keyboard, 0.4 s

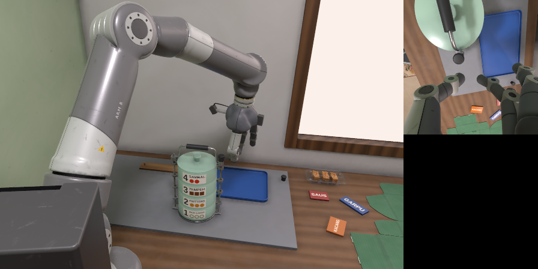R 121 522 900, -4 100 8, 38 -6 92, 24, tips 0 -24 176, 30 93 177, 0 23 178, -30 93 177. Base. Camera 777, 1 45 89, 100 -1 0

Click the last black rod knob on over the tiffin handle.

> d83 f49 w25 i5 e22 j7 z10 index 0 18 -12 ring 0 18 -12
